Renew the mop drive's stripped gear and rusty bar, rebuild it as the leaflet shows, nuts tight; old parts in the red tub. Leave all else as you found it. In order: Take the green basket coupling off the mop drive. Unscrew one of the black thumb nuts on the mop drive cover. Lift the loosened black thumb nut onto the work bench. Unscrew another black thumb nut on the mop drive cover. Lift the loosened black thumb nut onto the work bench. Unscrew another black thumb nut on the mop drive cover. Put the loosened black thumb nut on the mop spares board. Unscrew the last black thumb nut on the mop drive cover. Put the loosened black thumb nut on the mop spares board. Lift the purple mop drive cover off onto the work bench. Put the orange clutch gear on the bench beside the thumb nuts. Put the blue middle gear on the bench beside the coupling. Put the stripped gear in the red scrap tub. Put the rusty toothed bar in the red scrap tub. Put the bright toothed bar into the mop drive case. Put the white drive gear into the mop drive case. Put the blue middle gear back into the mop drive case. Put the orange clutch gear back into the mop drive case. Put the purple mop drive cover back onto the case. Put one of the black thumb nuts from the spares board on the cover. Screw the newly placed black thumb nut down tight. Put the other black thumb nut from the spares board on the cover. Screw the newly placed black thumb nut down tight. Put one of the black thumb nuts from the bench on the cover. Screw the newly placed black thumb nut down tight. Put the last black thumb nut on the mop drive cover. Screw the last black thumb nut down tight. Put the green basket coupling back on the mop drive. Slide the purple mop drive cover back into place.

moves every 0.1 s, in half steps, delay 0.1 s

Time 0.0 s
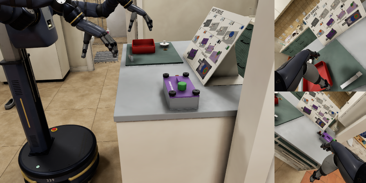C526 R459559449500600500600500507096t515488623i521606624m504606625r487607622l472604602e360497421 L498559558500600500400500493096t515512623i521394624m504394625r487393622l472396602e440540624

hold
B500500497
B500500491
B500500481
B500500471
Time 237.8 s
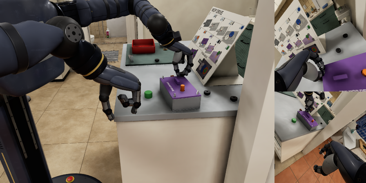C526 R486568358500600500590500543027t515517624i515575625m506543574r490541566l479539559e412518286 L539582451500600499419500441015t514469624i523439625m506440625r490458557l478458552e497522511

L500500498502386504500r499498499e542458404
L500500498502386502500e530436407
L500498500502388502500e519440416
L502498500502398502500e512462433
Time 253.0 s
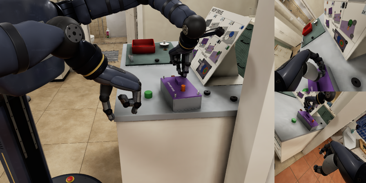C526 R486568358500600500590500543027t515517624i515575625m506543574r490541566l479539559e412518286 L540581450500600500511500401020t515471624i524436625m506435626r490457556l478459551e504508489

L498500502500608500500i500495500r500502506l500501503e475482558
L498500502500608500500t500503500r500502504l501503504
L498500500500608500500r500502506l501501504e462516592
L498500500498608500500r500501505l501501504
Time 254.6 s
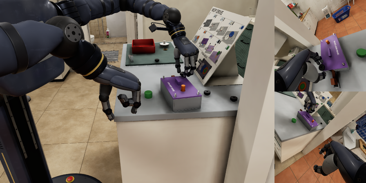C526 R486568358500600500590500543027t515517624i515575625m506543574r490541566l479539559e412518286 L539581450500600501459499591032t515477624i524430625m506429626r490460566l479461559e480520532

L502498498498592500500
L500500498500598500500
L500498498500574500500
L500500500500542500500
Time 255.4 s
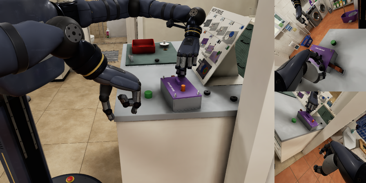C526 R486568358500600500590500543027t515517624i515575625m506543574r490541566l479539559e412518286 L539581450500600500543500590032t515477624i524430625m506429626r490460566l479461559e492525519

hold
hold
L500500502
hold
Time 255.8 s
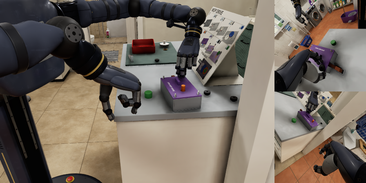C526 R486568358500600500590500543027t515517624i515575625m506543574r490541566l479539559e412518286 L540581450500600500543500590032t515477624i524430625m506429626r490460566l479461559e492525519

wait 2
Lt500495500i500505500m500506500
hold
L500500502500498500500t500495500i500505500m500506500
Lt500496500i500505500m500506500
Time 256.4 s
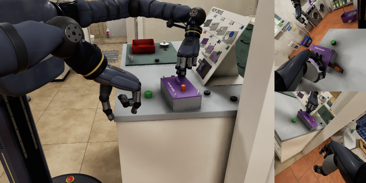C526 R486568358500600500590500543027t515517624i515575625m506543574r490541566l479539559e412518286 L540581450500600500543500590025t515474624i524434625m506433626r490460566l479461559e492525519

L500500500500498500500t500496500i500505500m500506500
Lt500496500i500505500m500501499
L500500500500498500500t500501500i500506500
L500502500500490500500t501493498i499503499m500506498r500500499
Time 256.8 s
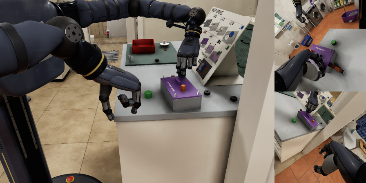C526 R486568358500600500590500543027t515517624i515575625m506543574r490541566l479539559e412518286 L540581450500600500541500591018t515470625i524439626m506436626r490460566l479461559e492525519

L500502502500452500500t501487496i498505498m500510497r500500497l501500497
L500500502500412500500m500508498
L498500502500404498500t501486496i499506498m499507497r500500497e445486557
L498500502500414498500t502485495i499508497m499509496r500500497l501500497
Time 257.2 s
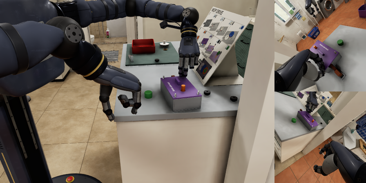C526 R486568358500600500590500543027t515517624i515575625m506543574r490541566l479539559e412518286 L540581450500600501498499600016t515469624i524439626m507438626r490460564l479461557e484524528

L500500500498420500500t503483495i498509497m499510496
L500500498498424500500t503482494m500511496r500500497
L498498498500426500500m500510496r500500497l500500498
L498500500500426500500t503481494l500500498
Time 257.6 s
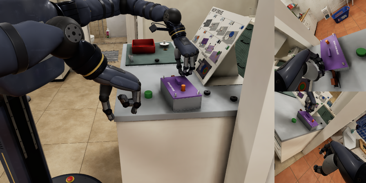C526 R486568358500600500590500543027t515517624i515575625m506543574r490541566l479539559e412518286 L539581450500600500448500585015t515469624i524440625m506439625r491460561l480461555e479523533

L500500500500426500500r499499497l500499498
L500500498500424500500
L500500498500418500500
L500500498502406500500r500499499l500499499
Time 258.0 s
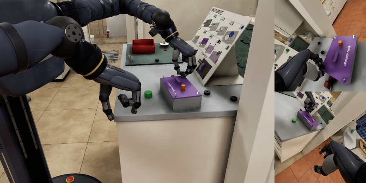C526 R486568358500600500590500543027t515517624i515575625m506543574r490541566l479539559e412518286 L539581450500600500410500544015t515469624i524440625m506439625r490459558l479460552e480523532

L500500498502396500500
L500500496500390500500e568486420
L500500498500388502500t502482494r500499499l500499499
L500500498502388502500
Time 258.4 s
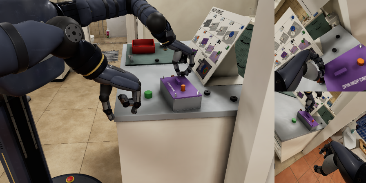C526 R486568358500600500590500543027t515517624i515575625m506543574r490541566l479539559e412518286 L539581450500600499405500469015t515468624i524440625m506439626r490459557l479459551e491521520

L500500496502386502500e552486403
L500502496502388504500e540458406
L500500498502388504500e528436407
L500500498502386502500e519442414
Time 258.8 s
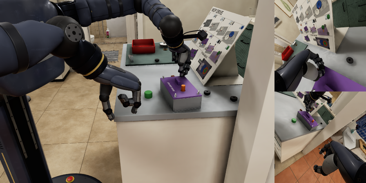C526 R486568358500600500590500543027t515517624i515575625m506543574r490541566l479539559e412518286 L540581450500600499470499405015t515468624i524439625m506439625r490458556l478458550e503513495

L500498498500396502500e510460433
L500496498500440502500
L500492498500480502500
L498486500
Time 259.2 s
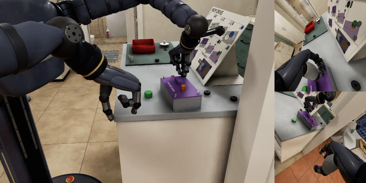C526 R486568358500600500590500543027t515517624i515575625m506543574r490541566l479539559e412518286 L540581450500600501528501404015t515468624i524439625m506439625r490458556l478458550e505508487

L498484500t501488497i499506498m500507497r499499499
L494490502
L492496505t501488496
L494498504
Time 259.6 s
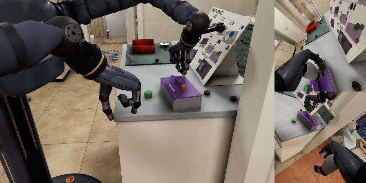C526 R486568358500600500590500543027t515517624i515575625m506543574r490541566l479539559e412518286 L539578450500600500529500404015t515469624i524440625m506439625r490457556l478458550e504507487

hold
hold
L498498500
L499490508500504500500e495488508
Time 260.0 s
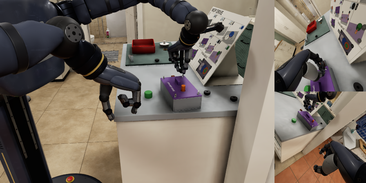C526 R486568358500600500590500543027t515517624i515575625m506543574r490541566l479539559e412518286 L538578450500600500529500404015t515469624i524440625m506439625r489457555l478458550e504507488

L498482524500508500500e490482523
L499482556500516500500e480486554
L497486589500526500500e467490585
L497492611500536500500t501486496m500508497e453496606
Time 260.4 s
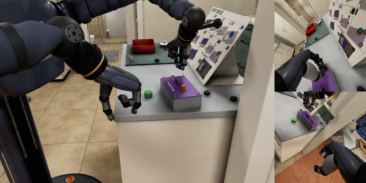C526 R486568358500600500590500543027t515517624i515575625m506543574r490541566l479539559e412518286 L538575457500600500522500403015t515469624i524440625m506439625r489457555l478458550e502504494

L496496623500546500500t501484495i499507497m500509496e439504615
L494498625500552500500t502482494i499508497m500510495e424518623
L494500623500556500500t502481494
L496502623500558500500e396572621
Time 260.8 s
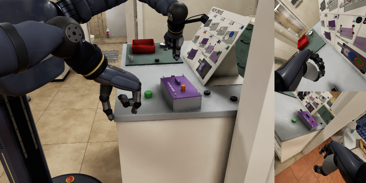C526 R486568358500600500590500543027t515517624i515575625m506543574r490541566l479539559e412518286 L537574486500600499484499401015t515469624i524440625m506439625r489457555l478458550e483508526

L496502625502556500500e383592610
L497502627502554498500
L496508625502550498500
L497532613502544498500
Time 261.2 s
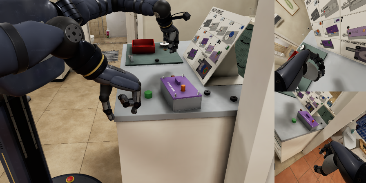C526 R486568358500600500590500543027t515517624i515575625m506543574r490541566l479539559e412518286 L537575514499600499444499417014t515469624i524440625m506439625r489457555l478458550e457528546

L498558593502536498500e412550525
L499568554500524500500
L500564520500510500500
L502546504
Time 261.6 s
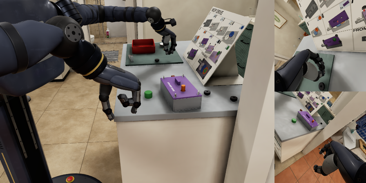C526 R486568358500600500590500543027t515517624i515575625m506543574r490541566l479539559e412518286 L536587530499600500426499432014t515469624i524440625m506439625r489457555l478458550e445535549

L502528500t502485495i498507498m500509496
L500514500t502487496i498506498m500508497
L498508500i498505498
Le504492500
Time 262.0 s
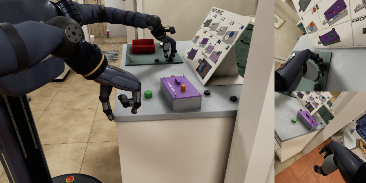C526 R486568358500600500590500543027t515517624i515575625m506543574r490541566l479539559e412518286 L536593530500600500426500432015t515469624i524440625m506439625r489457555l478458550e445534549

Lt501487496
hold
hold
L500500500t500490498i499505499m500506498
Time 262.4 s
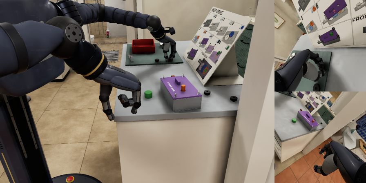C526 R486568358500600500590500543027t515517624i515575625m506543574r490541566l479539559e412518286 L536593530500600500427500432015t515469624i524439625m506439625r489457555l478458550e446533549

Lt500497499i500502499m500502499
Lt500501500i500499500m500499500
Lt500502500i500497500m500498500
Lt500503500i500496500m500497500
